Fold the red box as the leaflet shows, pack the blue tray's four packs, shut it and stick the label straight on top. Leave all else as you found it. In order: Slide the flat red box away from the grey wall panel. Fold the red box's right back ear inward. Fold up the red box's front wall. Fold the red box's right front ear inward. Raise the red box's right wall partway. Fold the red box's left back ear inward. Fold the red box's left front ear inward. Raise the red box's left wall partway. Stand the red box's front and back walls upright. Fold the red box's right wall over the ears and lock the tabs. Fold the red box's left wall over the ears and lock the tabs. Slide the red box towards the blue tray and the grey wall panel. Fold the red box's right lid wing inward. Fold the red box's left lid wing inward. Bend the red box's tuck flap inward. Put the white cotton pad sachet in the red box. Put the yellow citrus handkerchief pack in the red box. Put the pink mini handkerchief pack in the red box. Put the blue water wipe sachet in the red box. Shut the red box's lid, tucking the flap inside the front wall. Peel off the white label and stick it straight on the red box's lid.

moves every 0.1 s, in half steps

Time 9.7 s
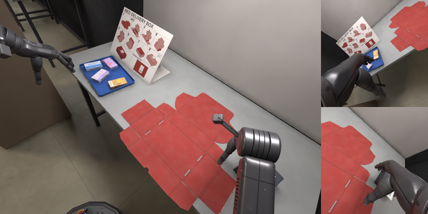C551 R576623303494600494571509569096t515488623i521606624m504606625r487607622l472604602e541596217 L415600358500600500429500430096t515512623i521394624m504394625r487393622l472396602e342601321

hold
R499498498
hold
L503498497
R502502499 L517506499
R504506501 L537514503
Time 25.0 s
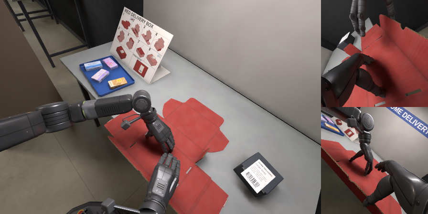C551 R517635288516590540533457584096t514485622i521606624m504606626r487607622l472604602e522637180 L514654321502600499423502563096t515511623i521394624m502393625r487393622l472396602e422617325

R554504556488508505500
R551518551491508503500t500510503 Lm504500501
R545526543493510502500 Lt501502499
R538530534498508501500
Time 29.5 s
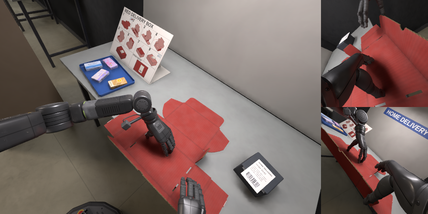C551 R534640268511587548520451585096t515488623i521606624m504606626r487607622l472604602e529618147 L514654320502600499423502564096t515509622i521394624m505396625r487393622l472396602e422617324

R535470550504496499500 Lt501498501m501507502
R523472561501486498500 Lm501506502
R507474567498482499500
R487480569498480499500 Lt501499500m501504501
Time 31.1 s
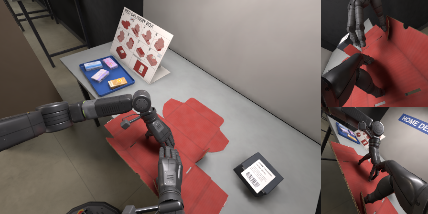C551 R518637293502590543504457590096t516490623i521606624m504606626r487607622l472604602e534625176 L514654320502600499423503564096t515507623i521394624m504396626r487393622l472396602e422617325

R559480505502502501500e526466491 Lm499497500
R562482494504502501500t501499499 Lm499496500
R562488475504502499500t499498500 Lt502501500
R571492453506500500500
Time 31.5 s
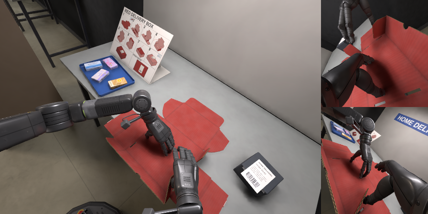C551 R530634290503589545505455589096t516489623i521606624m504606626r487607622l472604602e538619172 L514654320502600499423502564096t515507623i521394624m504396625r487393622l472396602e422617325

R576496437506496500500t499498500 Lm499495500
R564498436508490502500e520426420
R547500443508486502500e517426432 Lm499495500
R539502447508486500500e509436444 Lm499494500
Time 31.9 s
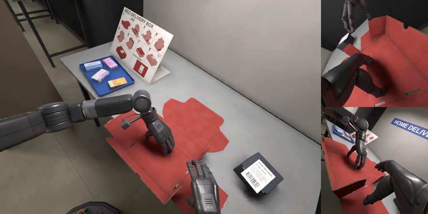C551 R541634278499587550499450587096t516488623i521606624m504606626r487607622l472604602e541606157 L514654320502600499423502564096t516508623i521394624m504394625r487393622l472396602e422617325

R539504449508484500500e496464451
R542504446508484502500e484494455
R540504443508482502500e474518461
R538502443508480500500 Lt501500500
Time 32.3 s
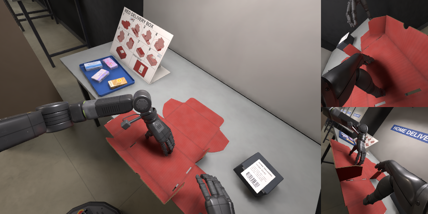C551 R549635267492584554490446583096t516488623i521606624m504606626r487607622l472604602e539603148 L514654320502600499423502564096t516508623i521394624m504392625r487393622l472396602e422617325

R545504434510478501500
R556508421512474502500 Lm499498500
R549524427514476502500
R534546450512482502500 Lm500499500
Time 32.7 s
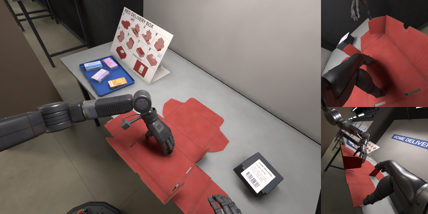C551 R558638253483579559479439576096t516488623i521606624m504606626r487607622l472604602e534608144 L514654320502600499423502564096t516508623i521394624m504392625r487393622l472396602e422616325

R513570477e486538512
R502582494502496501500e486540519 Lm500499501
R489572507e488536517 Lm500500501
R483548516e489528515
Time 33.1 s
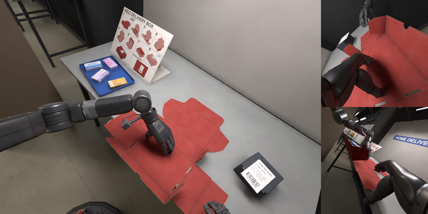C551 R559652252481577560477437574096t516488623i521606624m504606626r487607622l472604602e531616147 L514654320502600499423502564096t516509623i521394624m504392625r487393622l472396602e422617325

R477520522500500500500e495514509 Lt500499500
R470504529
R472486525498498499500 Lm500501501
R480468519496496499500
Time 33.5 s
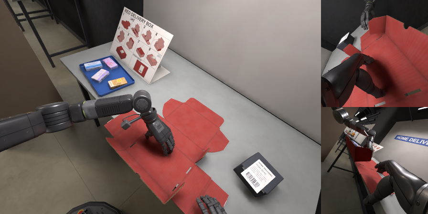C551 R554653257481578560476437574096t515485622i521606624m504606626r487607622l472604602e530618148 L514654320502600499423502564096t516509622i521394624m504392625r487393622l472396602e422617325

R483438514494492498500
R480412519492490498500t500504502 Lm500501501
R467392532489488495500t501505502 Lm500501501
R454392542483488493500t501507502e542442521
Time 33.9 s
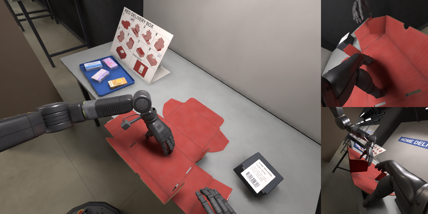C551 R550636260479582553469443576096t515484622i521606624m504606626r487607622l472604602e535610148 L514654320502600499423502564096t516509622i521394624m504393625r487393622l472396602e422617325

R439402557480488492500 Lm500502501
R427416568478488491500t500506502 Lm501502501
R418438575476490489500t500504501
R412458582476490489500t500504501
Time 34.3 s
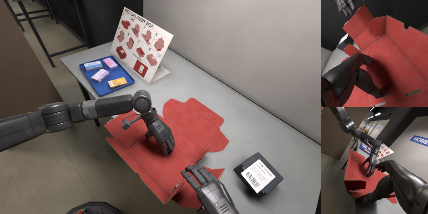C551 R536622272482591538460458581096t516490623i521606624m504606626r487607622l472604602e543603159 L514654320502600499423502564096t516509622i521394624m504393625r487393622l472396602e422617325

R414474576478490489500
R426484565480492490500 Lm500503501
R446470548482496490500t500501500
R465444533486502492500t500501500e516460563
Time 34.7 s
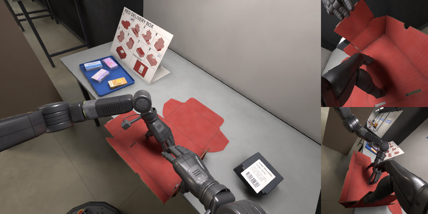C551 R523617284486596524454472584096t515490623i521606624m504606626r487607622l472604602e548600178 L514654320502600499423502564096t516509622i521394624m504393625r487393622l472396602e422617325

R482428519490504493500
R490432512491504495500t500502500 Lm500504502
R494454506493502496500
R497476503t500498500
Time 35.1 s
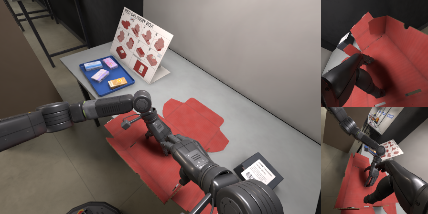C551 R521606286490598519455479587096t515492623i521606624m504606626r487607622l472604602e550592186 L514654320502600499423502564096t516509622i521394624m504393625r487393622l472396602e422617325

Rt500496500
Lt499499500
Lm500505501
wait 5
Lm500506502
hold
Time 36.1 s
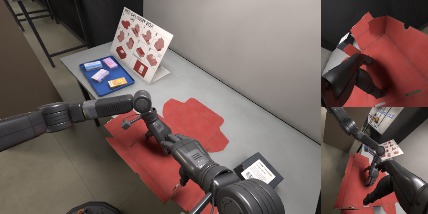C551 R522606286490598519455479587096t515488623i521606624m504606626r487607622l472604602e550592186 L514654320502600499423502564096t516509622i521394624m504393625r487393622l472396602e422617325

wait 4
Lt499499501
Lm501507502
hold
hold
Lt498499500
Lm500506501
L493514502503500505500
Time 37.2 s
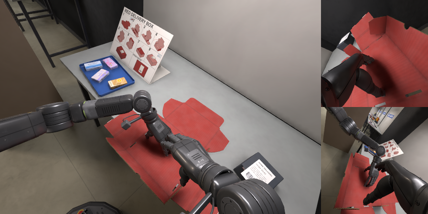C551 R522606286490598519455479587096t515488623i521606624m504606626r487607622l472604602e550592186 L514654320502600499423502564096t516509623i521394624m504394625r487393622l472396602e422617325

hold
L493514502
hold
R499500502500502500500 L493510502
R501506504498506499500 L496494505
R505512506494510498500 L498476512
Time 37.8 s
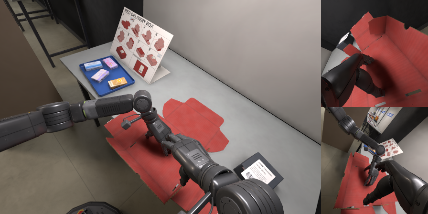C551 R522607286491598518457480588096t515488623i521606624m504606626r487607622l472604602e550592186 L514654321501600499423501564096t514509623i521394624m504396626r487393622l472396602e422617325

R505520510490516497500 L502454521501496498500t500501500
R509526513487522496500 L503440530497494491500t501503500m500498500
R510532516485526495500 L495452543491488483500m500495499
R512536516485528493500 L490468553489484476500t501502500
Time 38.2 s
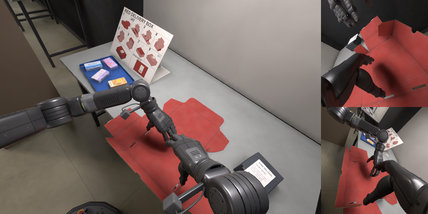C551 R525613289495599510470489595096t515488623i521606624m504606626r487607622l472604602e550592189 L515645327509600496420509559096t515511623i521394624m504396626r487393622l472396602e421614327

R512542516485528493500 L483480562486482471500m500497499
R509548517485530493500 L482478566487482469500e454512507
R505558518489530496500 L482480566487482469500
R499572518492530498500 L482480566487482469500
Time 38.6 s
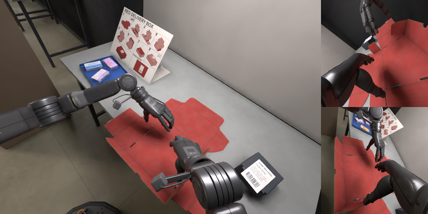C551 R527623292499600502490498599096t515488623i521606624m504606626r487607622l472604602e549592193 L513641340530595489418532547096t515512623i521394624m504394625r487393622l472396602e412616328

R491586516496530499500 L481484563486482471500
R487588515498530499500 L478482564486480471500
R486590512500526500500 L479482563487480469500
R488588511501522498500e484542510 L478484564485482468500
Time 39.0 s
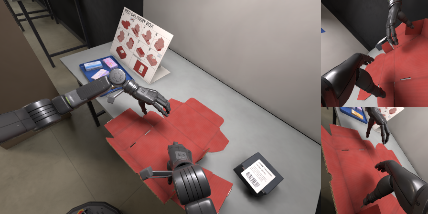C551 R525641295500600500509500600096t515488623i521606624m504606626r487607622l472604602e546601196 L510637353550585485421552533096t515512623i521394624m504394625r487393622l472396602e406620327

R491580508501514498500 L476484564485482468500
R495568503 L477488562486482471500
R498552499 L480492552489484476500
R499540496502500499500 L486502540491488481500
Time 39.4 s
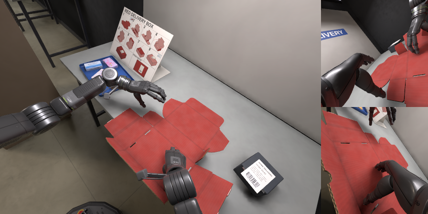C551 R524654296500600500513500599096t515488623i521606624m504606626r487607622l472604602e544607196 L506635364567573484430569518096t515512623i521394624m504394625r487393622l472396602e405624325

R497520495508500494500 L494514521495492488500
R498510493514500488500 L497528510498496493500
R496506493518500482500 L500534500499498498500
R497502491520500481500 L503532497
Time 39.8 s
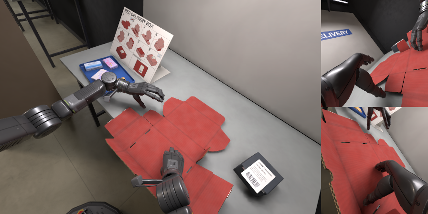C551 R524654296509599510513489599096t515486622i521606624m504606625r487607622l472604602e543610193 L506640367570569484432572515096t515512623i521394624m504394625r487393622l472396602e406626324

R499502491518500482500m500501500 L504522493
R499502491514500488500 L506516494
R500504494509500492500t500502501 L512508487
L518504482
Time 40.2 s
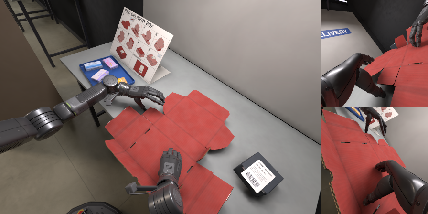C551 R523653296516597518511480597096t515487623i521606624m504607625r487607622l472604602e542613190 L508644365570569484432572515096t515512623i521394624m504394625r487393622l472396602e408627322

Rt501502501 L522498477
R503506497499500502500 L522492477
R505508497496500505500t501503501 L520486483501496502500
R504510499491500510500 L516478488501494504500e491498503
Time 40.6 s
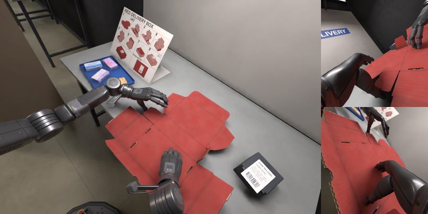C551 R524654296514598516512482598096t515486623i521606624m504607625r487607622l472604602e542613190 L511642362570570486431571514096t513514622i521394624m504394625r487393622l472396602e409628321

R506512502483500516500 L518470489500492506500
R506516502477500520500 L521468486501490509500t503498501
R506516502480500519500t501504501m501499499 L528468483503488511500t504497501
R504516499485500514500t501505502m501499500e504486516 L531466480502486515500
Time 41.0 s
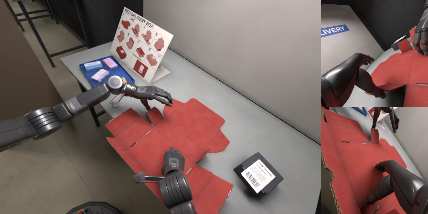C551 R524655297503600503513497599096t515486622i521606624m504607624r487607622l472604602e543609195 L516637360566575491426566511096t515512623i521394624m504394625r487393622l472396602e407627322

R501514496493500508500 L539466474500484519500
Rm501499501 L547472470502484521500
L552482466502482521500
Rt501505501 L552492468500482521500
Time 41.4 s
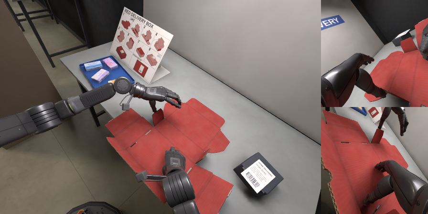C551 R524654297501600503514497599096t515487623i521606624m504607624r487607622l472604602e543608196 L524633354555584499416555503096t516512623i521394624m504394625r487393622l472396602e409622325

Rt501505502m501498502 L552502466499482518500t501498500
L552512468499482518500
Rm500497502 L549524469499480518500t500497500
L544534474499480516500t500497501
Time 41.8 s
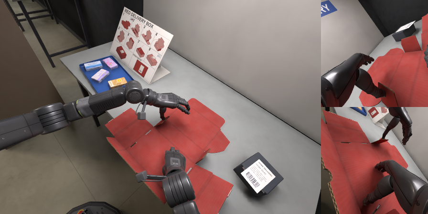C551 R524654297501600503514497599096t515487623i521606624m504607625r487607622l472604602e544608196 L533637348544590504411544491096t516510622i521394624m504394625r487393622l472396602e417620324

Rm500497502 L539544476497482516500
Rt500506502 L533548481498484514500t500498501
L525544487498486512500
R499514496 L515536492500490508500
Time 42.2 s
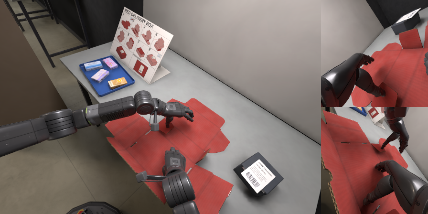C551 R524654297501600503513497599096t515488623i521606624m504607625r487607622l472604602e543608196 L539645345535594507408535482096t516509623i521394624m504394625r487393622l472396602e425621320

L507520498t500499500
Rm500496501 L500504500
L489482507501502498500t500499500
L477464514501504496500
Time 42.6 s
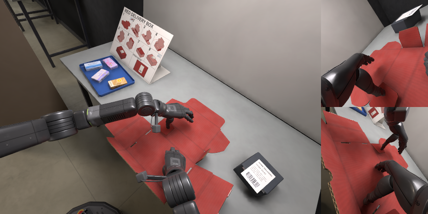C551 R524654297501600503513497599096t515488623i521606624m504607625r487607622l472604602e544608196 L538645345534594507408535481096t516508623i521394624m504394625r487393622l472396602e426621319

L463438520502506494500
L449422518500508492500
L438414512500506492500t500503500
L434420503500504492500t500504500e436490533
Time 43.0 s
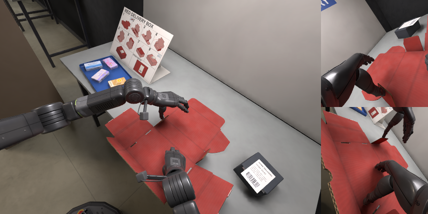C551 R524654297501600503513497599096t515488623i521606624m504607625r487607622l472604602e544608196 L529631348539592507409540485096t515509623i521394624m504394625r487393622l472396602e417619325

L444438498502500494500t500504500
Rm500495501 L459456498501500496500
Rm501495502 L480478498
L494492500
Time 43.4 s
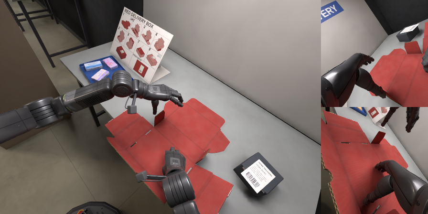C551 R524654297501600503513497599096t515488623i521606624m504607625r487607622l472604602e544608196 L522623348541591507410542486096t516512623i521394624m504394625r487393622l472396602e409618328

hold
hold
hold
Rm500495501 L497498497
L483500487499502502500
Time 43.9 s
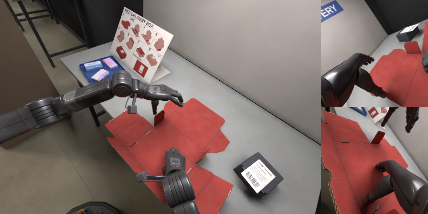C551 R524654297501600503513497599096t515488623i521606624m504607625r487607622l472604602e544608195 L522623348541591507410542486096t515512623i521394624m504394625r487393622l472396602e409618328

L464502474499504504500
Rm500494501 L438502456500508508500
L418502441499510510500
Rm500494502 L406504432498512512500
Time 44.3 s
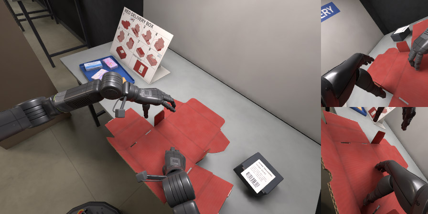C551 R524654297501600503513497599096t515487623i521606624m504607625r487607622l472604602e544608196 L511624340538592505408538489096t515512623i521394624m504394625r487393622l472396602e400619329

L403504428498512512500
L403504428498514512500
L403506428498512514500
L404512431498510512500
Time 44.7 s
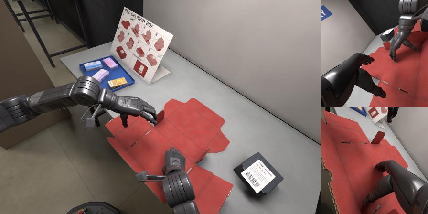C551 R524654297501600503513497599096t515488623i521606624m504607625r487607622l472604602e544608196 L492625327531595502405531497096t515512623i521394624m504394625r487393622l472396602e383619330

L407522434
L431542452499492496500
L454560471500480485500
L475570486502472480500
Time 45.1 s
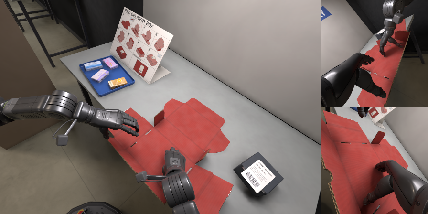C551 R524654297501600503513497599096t515488623i521606624m504607625r487607622l472604602e544608196 L477632317532595503406533493096t516512623i521394624m504394625r487393622l472396602e366620324

Rm501493501 L485566493503472478500
L492550500504476480500
L498530508503480484500
L506504521504484487500
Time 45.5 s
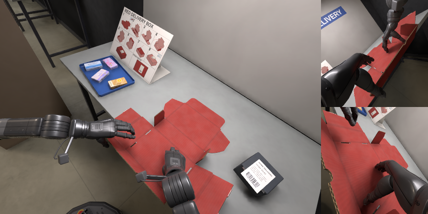C551 R524654297501600503513497599096t515488623i521606624m504607625r487607622l472604602e544608196 L475642317544589511413545478096t516512623i521394624m504394625r487393622l472396602e357629311

L517484532504486489500
L531470537502496494500
Rt501506502 L546462533501508498500
Rm501492502 L558462522500516500500t499500500
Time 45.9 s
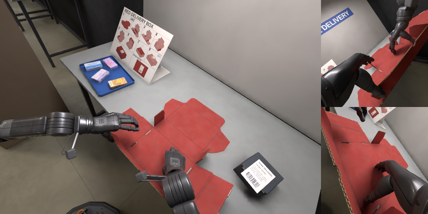C551 R524654297501600503513497599096t515488623i521606624m504607625r487607622l472604602e544608196 L481638323548587514417550476096t516513623i521394624m504394625r487393622l472396602e362631313

L565468505499520502500t499499500
L569476488499520504500
L569482473499518504500
L563492459498514506500t501496502
